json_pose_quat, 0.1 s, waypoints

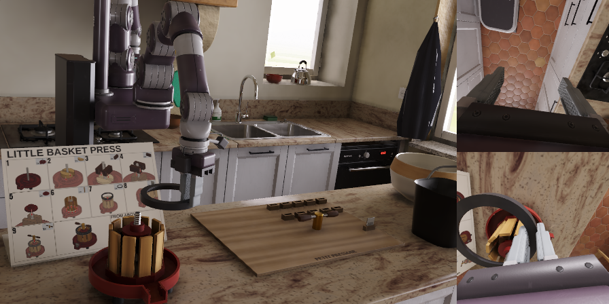R -19 -655 221, 1 0 -100, 41 -91 1, 17. L 189 414 355, 0 0 -100, 0 100 0, 94. Base. Camera -498 -1582 623, 51 82 -26, 86 -50 10
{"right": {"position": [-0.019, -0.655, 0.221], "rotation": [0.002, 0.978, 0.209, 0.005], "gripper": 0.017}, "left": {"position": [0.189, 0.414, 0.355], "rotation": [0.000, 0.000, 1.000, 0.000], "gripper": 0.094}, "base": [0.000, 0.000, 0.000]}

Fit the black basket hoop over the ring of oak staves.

{"right": {"position": [-0.072, -0.664, 0.239], "rotation": [-0.004, 0.968, 0.252, 0.001], "gripper": 0.000}, "left": {"position": [0.190, 0.414, 0.355]}}
